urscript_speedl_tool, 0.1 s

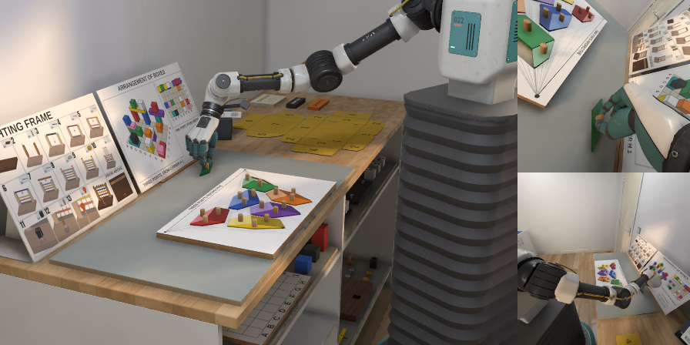R -154 671 1903, 0 100 0, -47 0 -89, 1, tips 15 35 124, 16 58 125, 6 43 73, -10 40 65, -22 39 59. Base. Camera 1567, 0 34 94, 100 0 0

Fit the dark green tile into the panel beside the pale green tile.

speedl(in_tool([0.000, 0.001, -0.069, 0.00, 0.00, 0.00]), a=5)
rq_move(255)
set_thumb([0.009, 0.010, 0.006])
set_index([0.000, 0.000, 0.000])
set_middle([0.000, 0.001, -0.013])
set_ring([0.000, 0.000, -0.013])
set_little([0.000, 0.000, 0.000])
set_base([0.000, 0.000, 0.00])
